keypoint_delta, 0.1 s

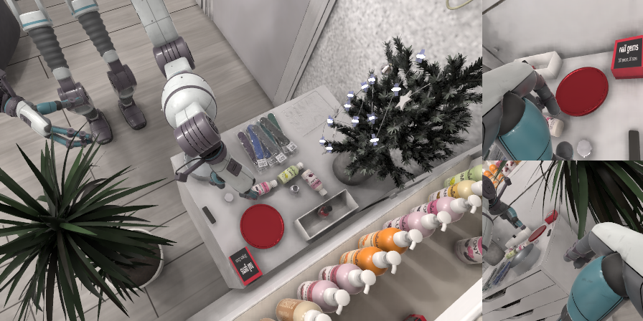R -408 866 488, 87 35 34, 36 1 -93, 119, tips 21 -14 152, 30 130 154, 6 130 155. L 67 838 262, -1 100 1, -93 -1 36, 27, tips 24 -26 133, 25 -91 135, 8 -54 93. Camera 932, 10 91 39, 99 -11 0

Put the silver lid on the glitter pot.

R501521499t500500500 L499520499501500500501500500t500500501i500500500m500500500
